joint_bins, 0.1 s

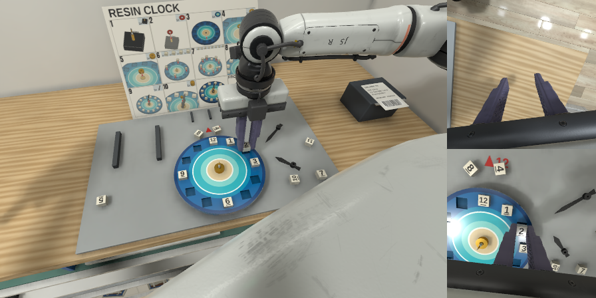R joints 90 62 -93 119 -92 87 77, 391 -266 63, 0 0 -100, -35 -94 0, 19. L joints 110 52 -110 89 -78 86 -142, 505 316 127, 1 0 -100, -5 100 0, 50. Torso joints 364. Base. Head -32 52. Camera 134 -40 476, 52 -33 -79, -53 -85 0

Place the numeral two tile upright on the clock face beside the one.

126 128 127 128 126 126 128 18 128 128 128 128 128 128 128 100 128 128 128 128 128 128
